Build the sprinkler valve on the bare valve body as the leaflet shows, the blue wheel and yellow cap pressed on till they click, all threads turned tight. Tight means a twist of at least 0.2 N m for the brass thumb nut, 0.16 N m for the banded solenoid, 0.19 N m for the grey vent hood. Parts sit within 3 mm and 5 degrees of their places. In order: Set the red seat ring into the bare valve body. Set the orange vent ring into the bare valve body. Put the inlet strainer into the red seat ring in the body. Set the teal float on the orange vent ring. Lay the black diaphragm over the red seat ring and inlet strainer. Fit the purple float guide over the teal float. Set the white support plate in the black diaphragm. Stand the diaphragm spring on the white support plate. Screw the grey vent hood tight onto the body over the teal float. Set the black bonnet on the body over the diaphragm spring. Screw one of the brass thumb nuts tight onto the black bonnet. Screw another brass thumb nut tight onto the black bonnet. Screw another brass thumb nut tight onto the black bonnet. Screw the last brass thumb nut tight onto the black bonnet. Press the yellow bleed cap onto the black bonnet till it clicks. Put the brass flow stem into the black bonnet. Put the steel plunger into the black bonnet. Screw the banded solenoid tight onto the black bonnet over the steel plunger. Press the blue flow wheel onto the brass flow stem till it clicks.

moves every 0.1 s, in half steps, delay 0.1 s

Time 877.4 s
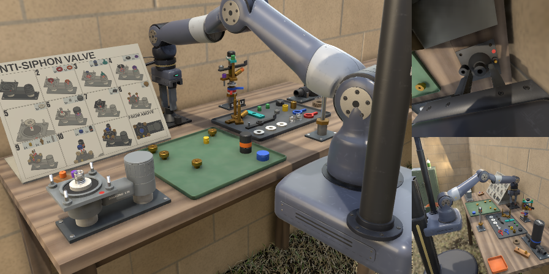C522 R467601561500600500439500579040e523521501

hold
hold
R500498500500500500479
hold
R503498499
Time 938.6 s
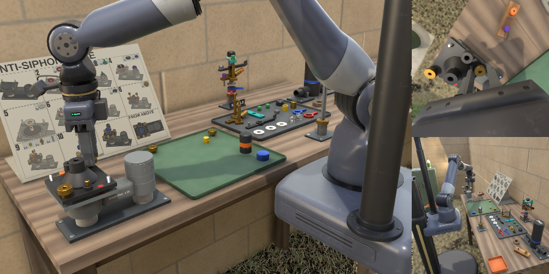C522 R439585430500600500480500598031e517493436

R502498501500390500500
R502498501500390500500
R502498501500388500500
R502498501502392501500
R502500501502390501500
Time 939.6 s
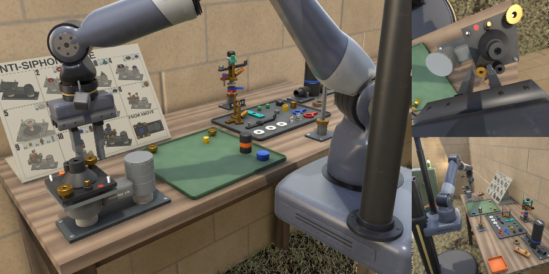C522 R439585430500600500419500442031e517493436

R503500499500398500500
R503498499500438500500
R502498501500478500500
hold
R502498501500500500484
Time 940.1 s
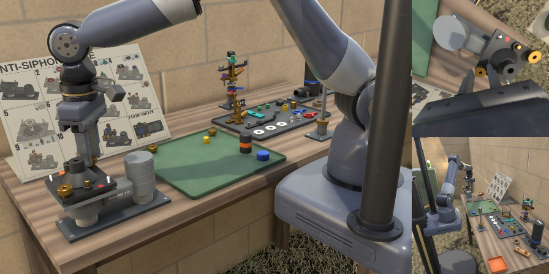C522 R439585430500600500485500401031e517493436

hold
hold
hold
R504498502500508500500
R504500502500546500500
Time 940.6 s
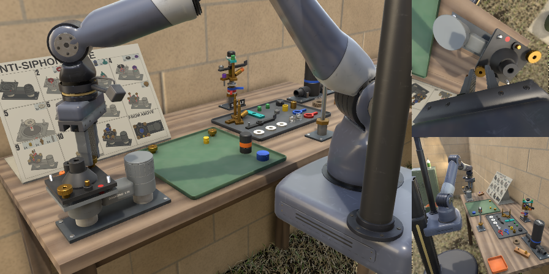C522 R439585430500600500485500401024e517493436

R504500502500588500500
R504500502499608502500
R504500502499610502500
R504500502500612500500
R504500502500610500500
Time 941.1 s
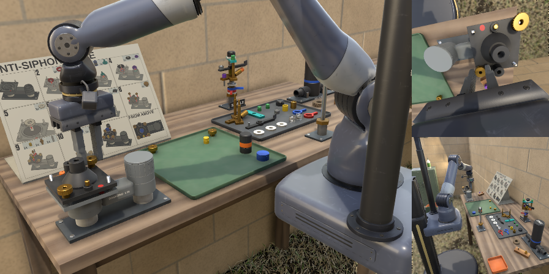C522 R439585430500600500421500438024e518493436

R504500502500610500500
R504500502500612500500
R506500502500612500500
R506498502499612502500
R506498502499612502500
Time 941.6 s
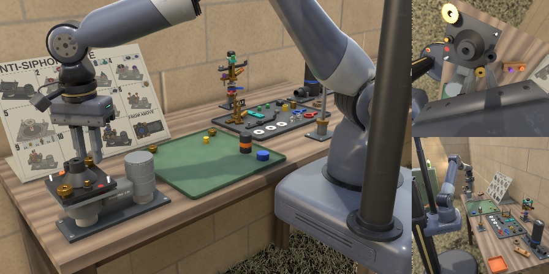C522 R439585430500600500404500526024e517493436

R506500502500612500500
R506500502500610500500
R506500502500610500500
R506500502500610500500
R506500500500612500500
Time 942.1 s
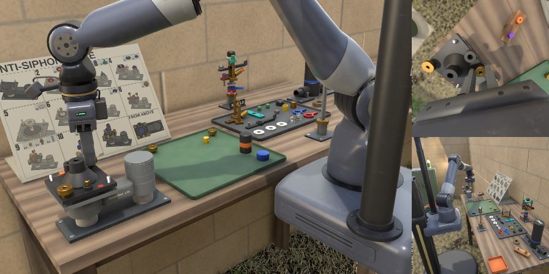C522 R439585430499600500474500597024e517493436

R506500500500610500500
R506500500498612499500
R506500500498612499500
R506500500498612499500
R506500500500610500500
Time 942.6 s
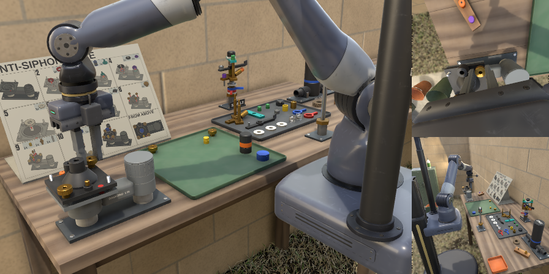C522 R439585430500600500578500562024e517493436

R504498500500612500500
R504498500499612502500
R504500500499612502500
R504500500499612502500
R504498500499610502500
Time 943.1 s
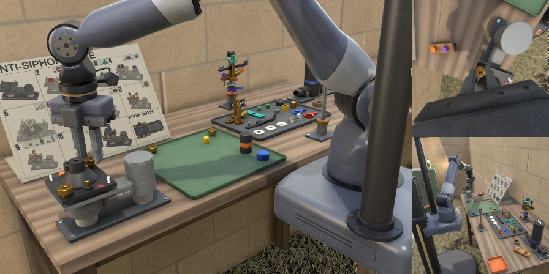C522 R439585430500600500593500464024e517493436

R504498500499610502500
R504498500500604500500
R504498502500564500500
R504498502500522500500
hold
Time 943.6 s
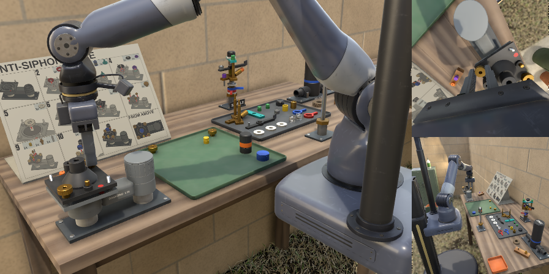C522 R439585430500600500530500405024e517493436

hold
R504498502500500500510
R504498502500500500507
hold
hold
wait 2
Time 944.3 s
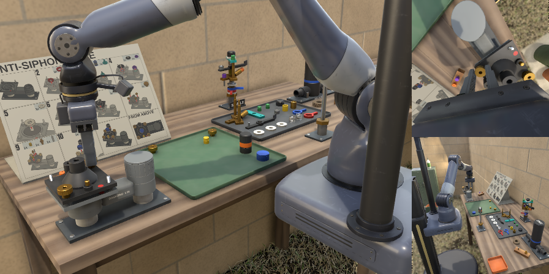C522 R439585430500600500528500404029e517493436

R501500498500492500500
R501500498500454500500
R502498501500412500500
R502498501500394500500
R502498501500392500500
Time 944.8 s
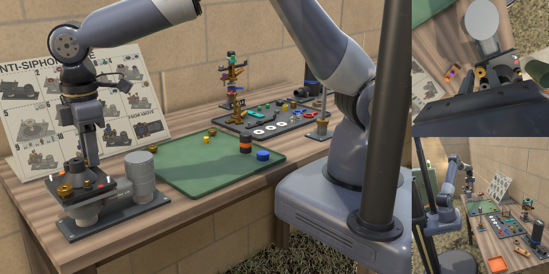C522 R439585430500600500559500419031e517493436

R502498501500390500500
R502498501500390500500
R502498501500390500500
R502500501500390500500
R502500501501390498500
